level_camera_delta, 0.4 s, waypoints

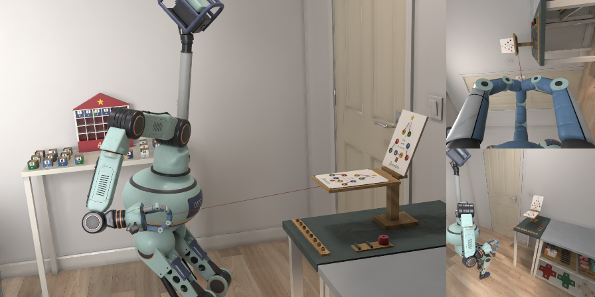R -211 604 1626, 100 -3 5, 0 82 58, 0, tips 0 -5 133, 7 4 134, -6 4 133. Base. Camera 1517, -2 24 97, 100 7 0

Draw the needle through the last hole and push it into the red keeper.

R498500499500500499500t500506496i494497495m505496496 B500500500
